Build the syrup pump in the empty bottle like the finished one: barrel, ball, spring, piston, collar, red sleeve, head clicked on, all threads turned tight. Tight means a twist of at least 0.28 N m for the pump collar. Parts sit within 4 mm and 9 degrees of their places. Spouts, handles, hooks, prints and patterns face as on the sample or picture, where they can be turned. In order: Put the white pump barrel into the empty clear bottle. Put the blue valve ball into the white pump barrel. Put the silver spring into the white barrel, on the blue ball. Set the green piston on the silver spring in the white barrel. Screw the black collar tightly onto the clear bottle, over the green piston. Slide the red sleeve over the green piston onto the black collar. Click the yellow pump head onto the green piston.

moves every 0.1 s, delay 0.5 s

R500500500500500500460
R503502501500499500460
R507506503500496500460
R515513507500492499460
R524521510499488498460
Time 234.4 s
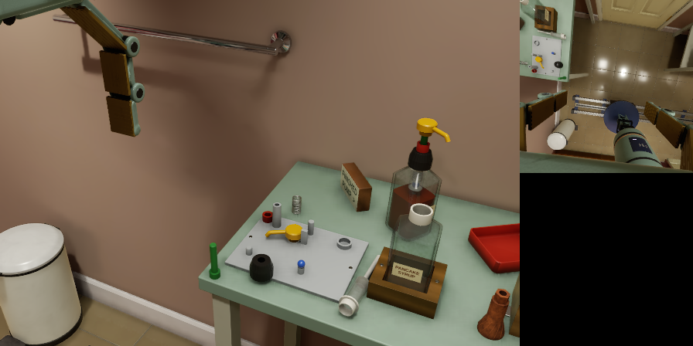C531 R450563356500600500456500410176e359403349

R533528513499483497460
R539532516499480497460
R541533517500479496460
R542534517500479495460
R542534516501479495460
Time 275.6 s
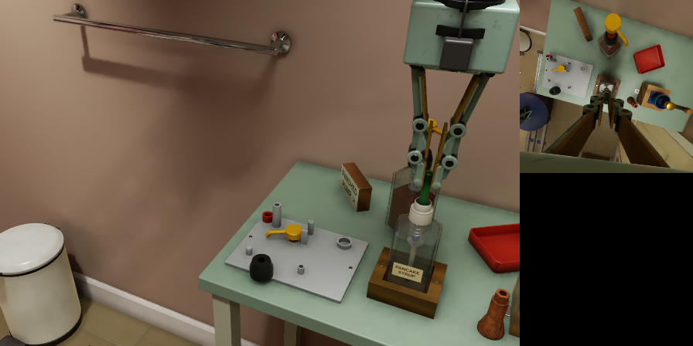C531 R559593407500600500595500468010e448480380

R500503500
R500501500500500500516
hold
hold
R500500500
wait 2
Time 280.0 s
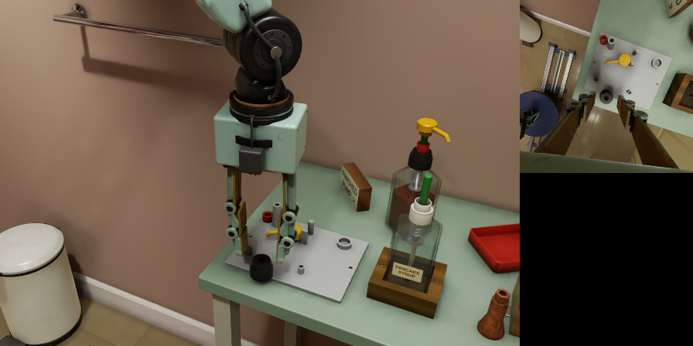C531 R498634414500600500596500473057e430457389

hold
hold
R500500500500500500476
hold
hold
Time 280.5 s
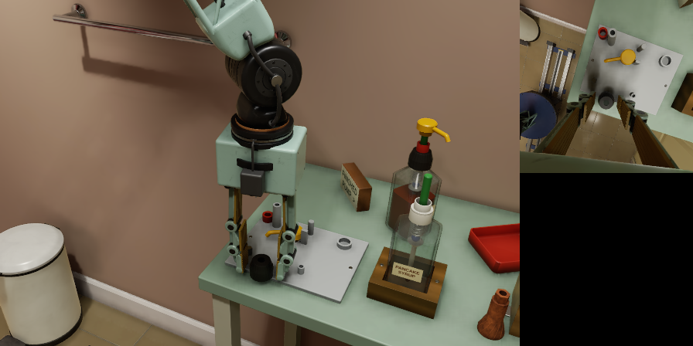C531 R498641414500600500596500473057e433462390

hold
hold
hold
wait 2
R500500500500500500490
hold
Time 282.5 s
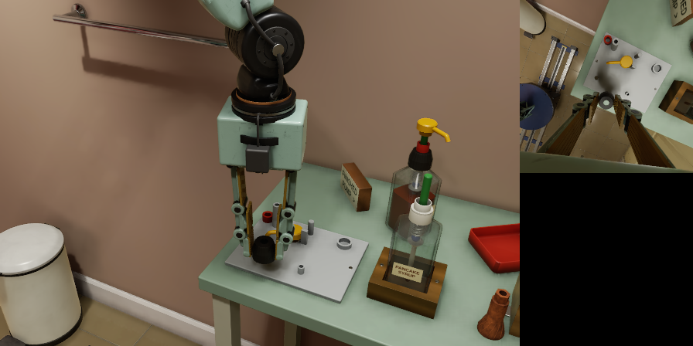C531 R501626414501600501600499493040e427453387

R546469495500468499500
R546470495500468499500
R546469495500468498500
R546470494500469498500
R546472494500469498500
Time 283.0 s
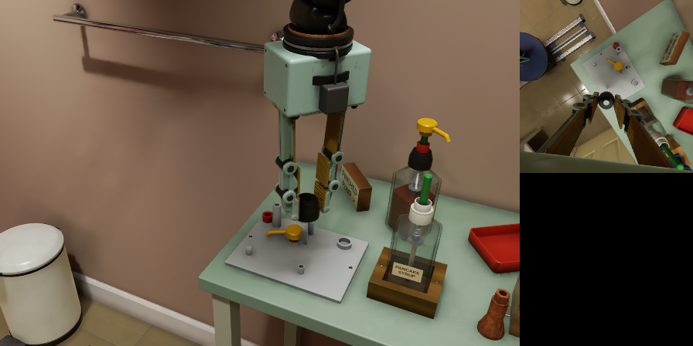C531 R521605411499600501587501550040e429453382

R545475495500470499500
R540483496500475499500
R532491497500481499500
R520500498500488498500
R510505499500493498500
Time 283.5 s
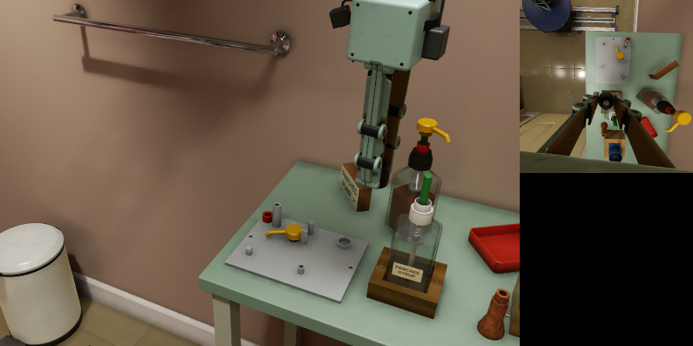C531 R545588408499600500544500590040e438464380

R504505500500496498500
R502503501
hold
hold
hold
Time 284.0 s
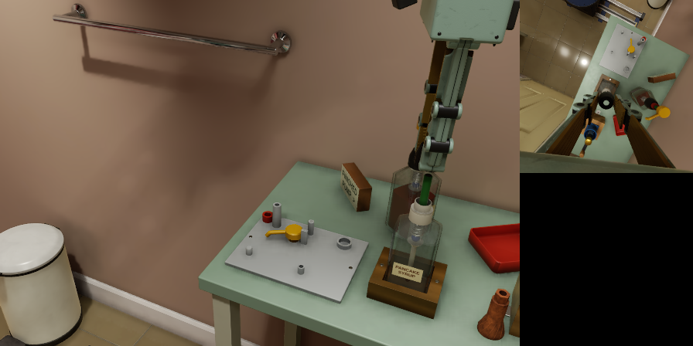C531 R559584407499600500514500599040e447477379

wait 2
R499503500
R498507500
R499513500
R500517500
R500517500
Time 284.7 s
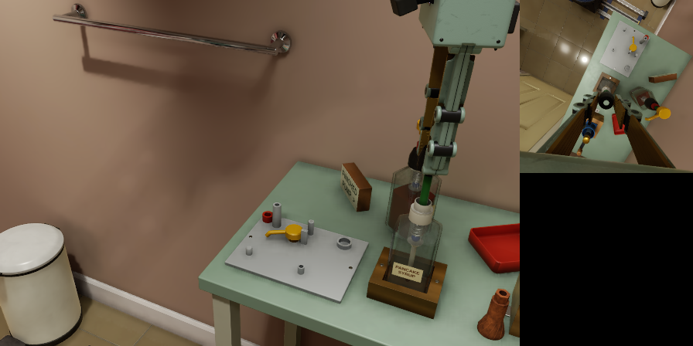C531 R559584407500600500513500599040e447477379

R500516500
R500514500
R500515500
R500515500
R500516500
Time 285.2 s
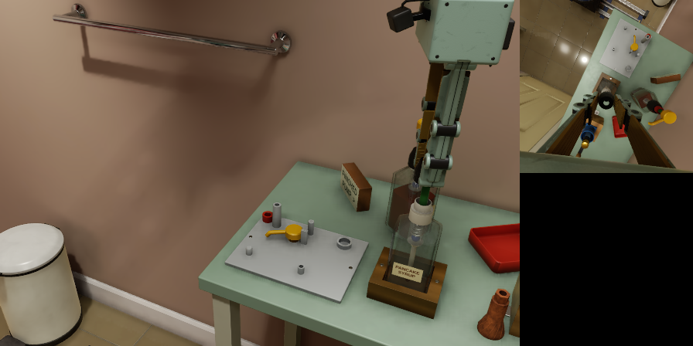C531 R559591407500600500513500599040e447478380

R500517500
R500515500
R500511500
R500508500
R500504500
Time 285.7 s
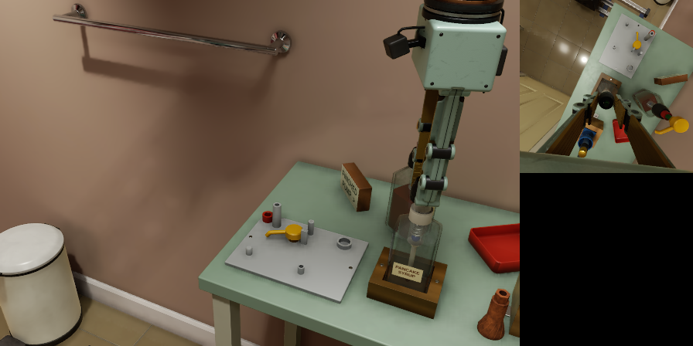C531 R559600407500600500513500599040e449481380

hold
hold
R500503500501510500500
R500503500501522500500
R500503500500531500500
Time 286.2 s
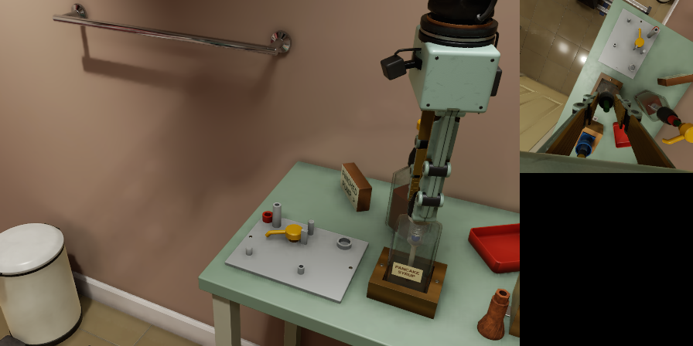C531 R559605407500600500513500599040e450483380

R500503501500536500500
R500503500500539500500
R500503500500540500500
R500503500500540500500
R500503500500539500500
R500503500500540500500
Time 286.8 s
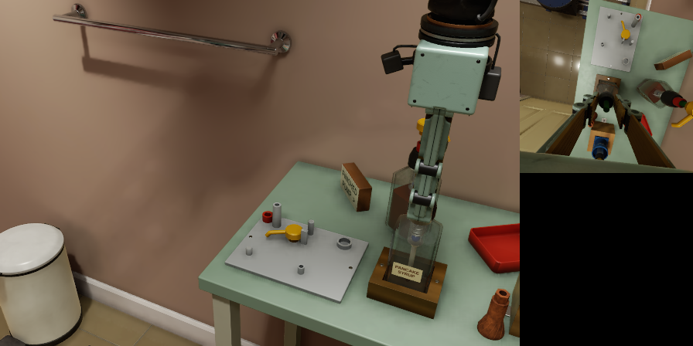C531 R559605407500600500552500586040e450483380

R499503500500540500500
R499503500500540500500
R500503500500539500500
R500503500500539500500
R500503500500540500500
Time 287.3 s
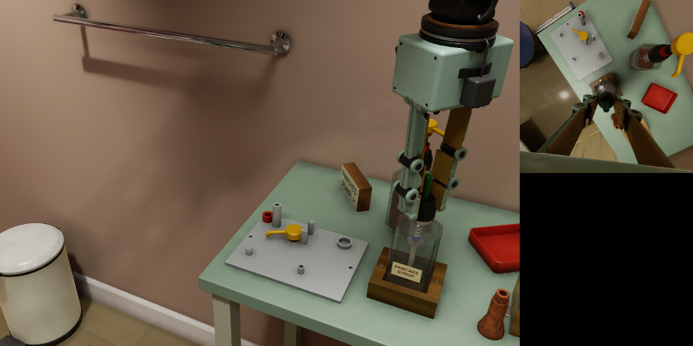C531 R559605407500600500596500529040e450483380

R499502500500540500500
R499502500500540500500
R499502500500540500500
R500503500500539500500
R500503500500539501500
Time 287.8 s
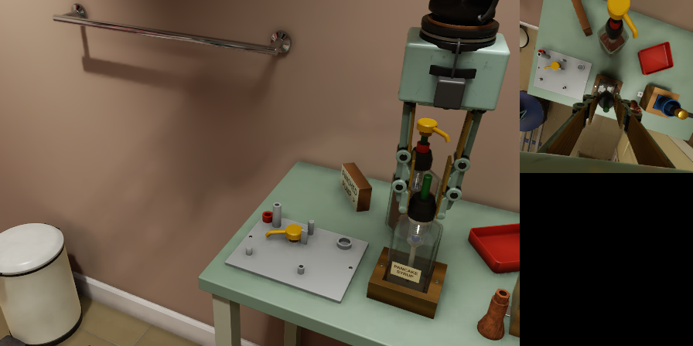C531 R559605407500600500590500457040e450483380

R499503500500540501500
R499502500500540500500
R499502500500540500500
R499502500500540501500
R499502500500539501500
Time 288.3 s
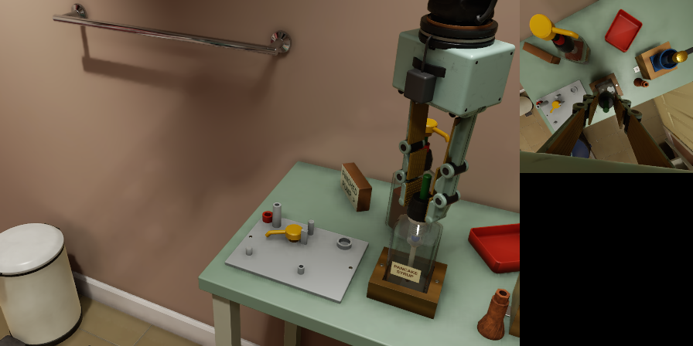C531 R559605407500600500538500408040e450483380

R499502501500539500500
R499502501500539500500
R499502501501539501500
R499502500501540501500
R499502500501540501500
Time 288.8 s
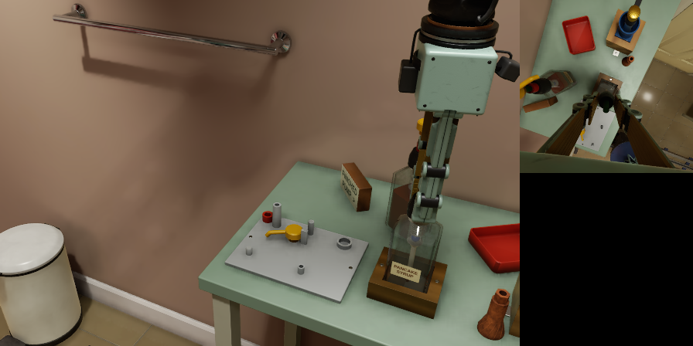C531 R559605407500600500466500406040e450483380

R499502501500540501500
R499502501500539501500
R499502501501540500500
R499502501501540500500
R499502501501539501500
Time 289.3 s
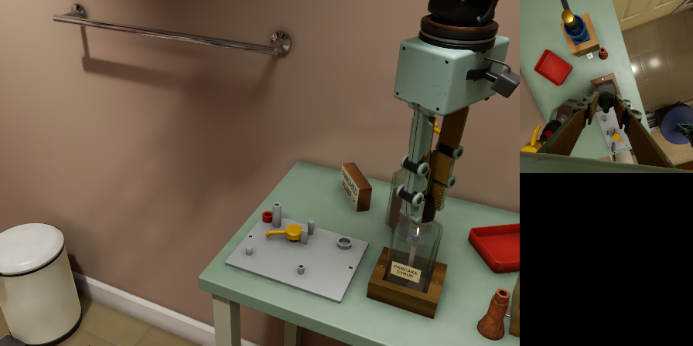C531 R559605406500600500412500453040e450483380

R499502501500539501500
R499502501501539500500
R499502501501539500500
R500502501501539501500
R500502501501534501500
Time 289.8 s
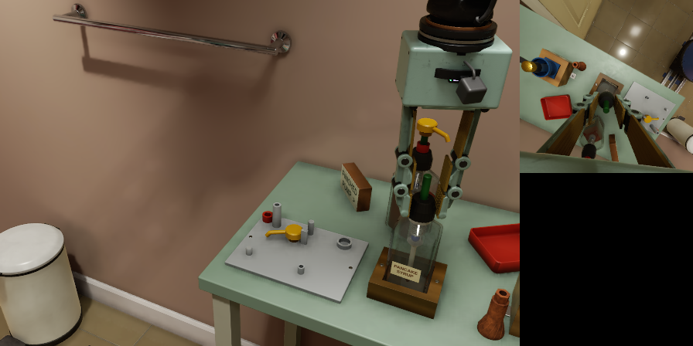C531 R559605407500600500403500524040e450483380

R500502501501526500500
R499502501500515500500
hold
hold
R500502501
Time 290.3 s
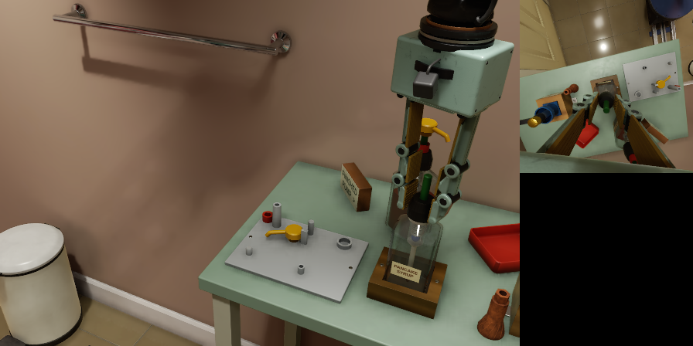C531 R559605407500600500442500581040e450483380

R500502501501500501513
hold
hold
hold
R500499499500498500500
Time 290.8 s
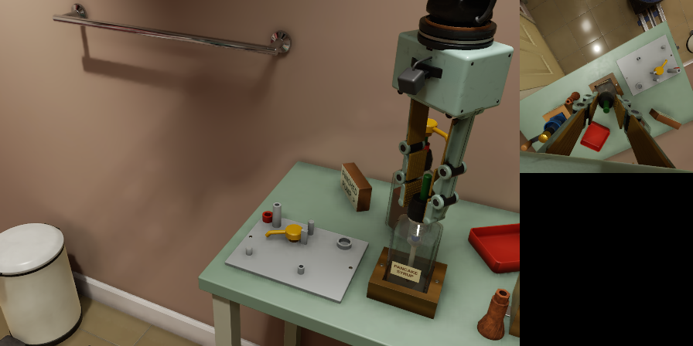C531 R559605407500600500453500588040e450483380

R500499500500489500500
R500500500500478500500
R500500500500469500500
R500500500500463500500
R500500500500461500500
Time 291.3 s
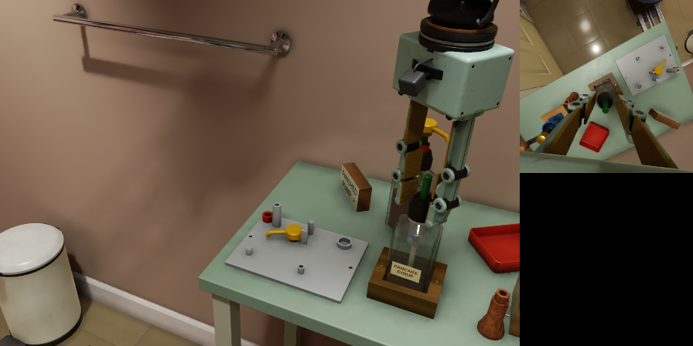C531 R559606407500600500452499588053e450483380

R500500500500461500500
R500500500500460500500
R500500500500460500500
R500500500501461500500
R500500500501461500500
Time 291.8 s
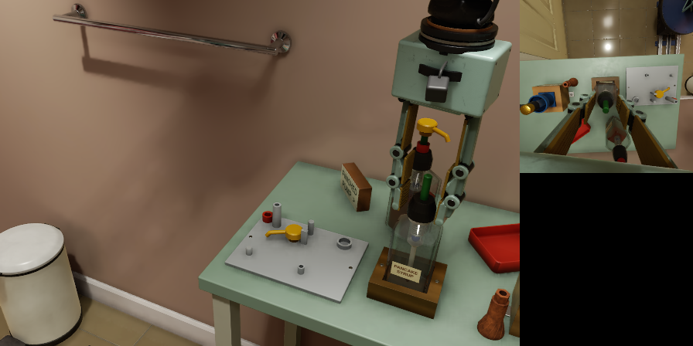C531 R559606407500600500412499548053e450484380

R500499500500460500500
R500500500500460499500
R500501500500461500500
R500500500500461500500
R501500501500460500500
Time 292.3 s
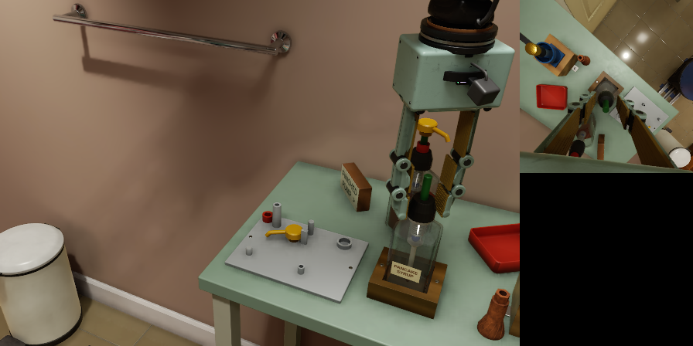C531 R559606407499600501403500476053e450483380

R500499500500460500500
R500500500500460500500
R500501500500460500500
R500500500500461500500
R500499500500461500500
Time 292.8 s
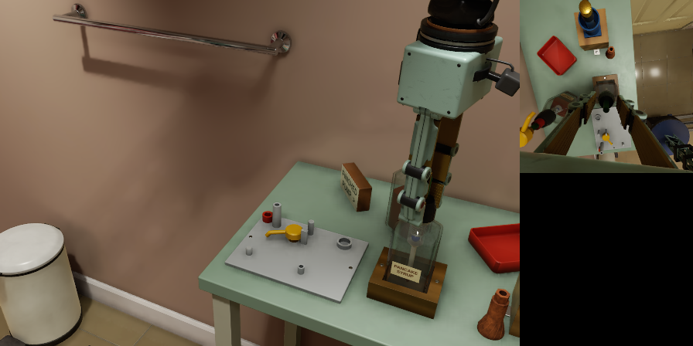C531 R559606407500600500446500416053e450483380

R500499500500461500500
R500500500500460500500
R500501500500460500500
R500500500500460500500
R500500500500461500500
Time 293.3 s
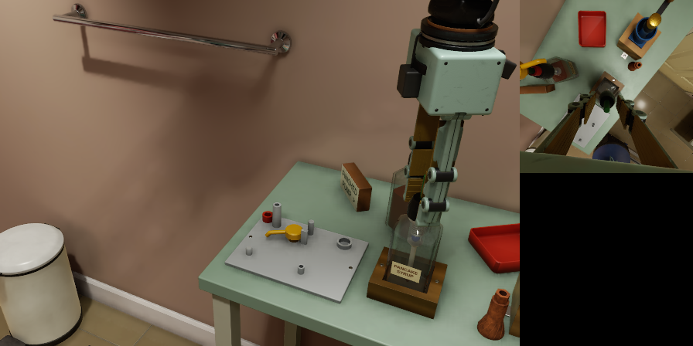C531 R559606407500600500517500402053e450484380

R500500500500461500500
R500500500501461500500
R500500500501461500500
R500500499500461499500
R500500500500460499500
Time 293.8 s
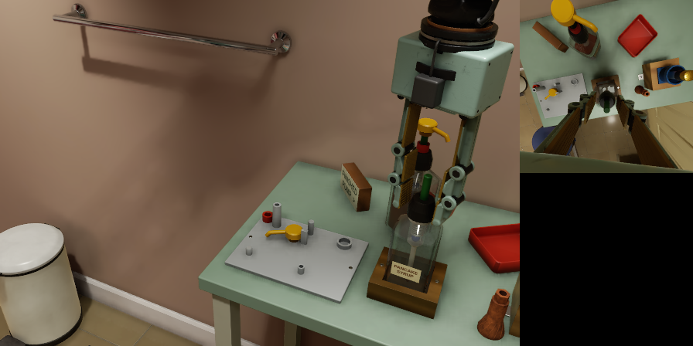C531 R559605407500600500580500440053e450484380

R500499500500460500500
R500500500500461500500
R500501500500466500500
R500500500500473500500
R500500500500485500500
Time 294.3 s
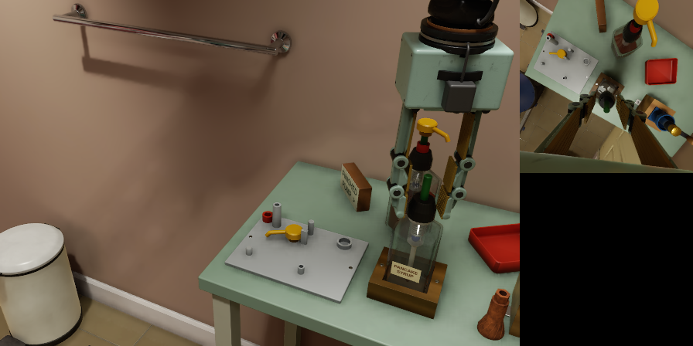C531 R559605407500600501600500510053e450483380

hold
hold
R500500500500501500480
hold
R500500500500500500500
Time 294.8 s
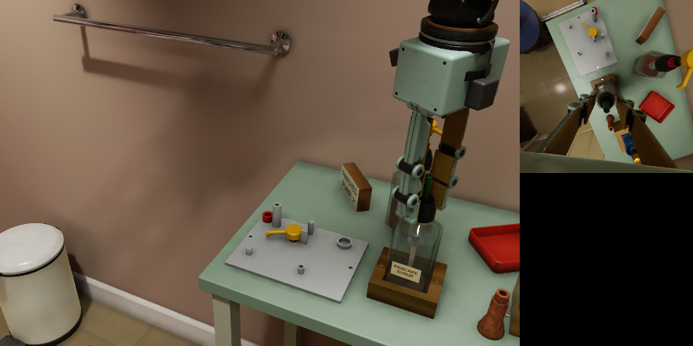C531 R559606407500600500580500561053e450483380

hold
hold
hold
hold
R500500500500500500490
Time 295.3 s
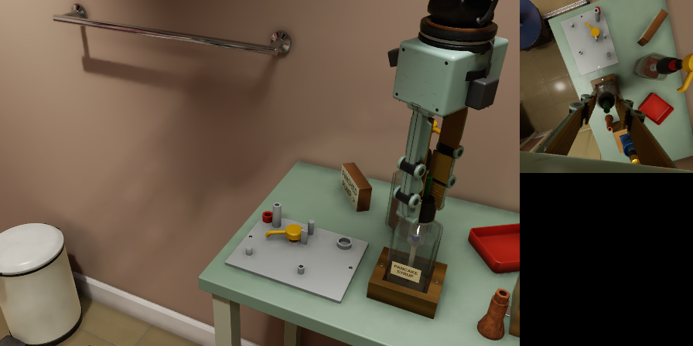C531 R559605407500600500580500560040e450483380

hold
hold
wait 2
R500500500500510500500
R500500500500522500500
R500500500500530500500
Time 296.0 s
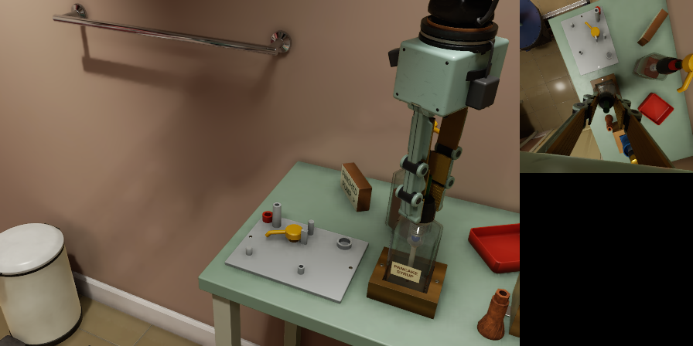C531 R559605407500600500580500560039e450483380

R500500500500535500500
R500500500500538500500
R500500500500538500500
R500500500500538500500
R499500500500538500500
R499501500500538501500
